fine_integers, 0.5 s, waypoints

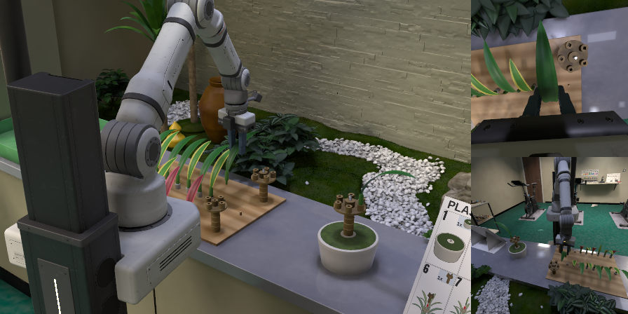R 650 56 188, 1 0 -100, -23 -97 0, 28. Base. Camera -988 -831 999, 80 44 -41, 47 -88 -2
65008,5595,18828,-31185,3670,-167,2817,0,0,0

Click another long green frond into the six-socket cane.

61762,-10690,26885,-30620,7161,-654,0,1,0,-1
